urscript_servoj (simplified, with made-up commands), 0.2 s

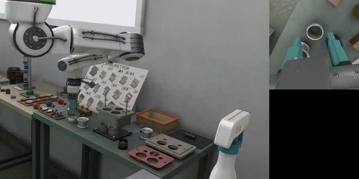R joints 18 88 -114 126 74 -71 -25, 679 241 869, 0 0 -100, 70 71 0, 51. Torso joints 434. Base. Camera -104 -782 1306, 75 62 -24, 65 -75 8
servoj([0.3147, 1.5422, -1.9968, 2.1907, 1.2917, -1.2471, -0.4350])
rq_move(115)
set_torso([0.434])
set_base([0.000, 0.000, 0.0000])

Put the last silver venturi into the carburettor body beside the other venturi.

servoj([0.3092, 1.5209, -2.0150, 2.1767, 1.2624, -1.2402, -0.4283])
set_base([0.000, 0.000, 0.0003])
